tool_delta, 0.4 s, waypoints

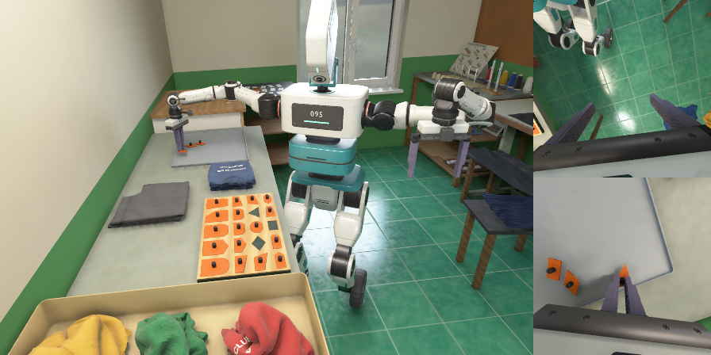R -483 696 1724, -1 100 0, -42 0 -91, 13. L 497 514 979, 0 100 0, 100 0 -5, 128. Base. Camera 1529, -2 46 89, 100 4 0

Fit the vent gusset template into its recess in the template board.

R579547447500501509494 L500500500500500500500 B500500500
